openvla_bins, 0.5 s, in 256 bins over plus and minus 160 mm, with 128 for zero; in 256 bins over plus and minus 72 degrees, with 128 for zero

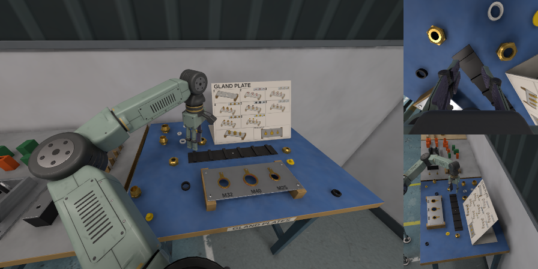R -25 31 574, 1 81 58, 47 -51 71, 45. Base. Camera 1324, 0 -81 -58

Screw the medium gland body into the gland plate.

48 104 163 127 101 109 97 128 128 128
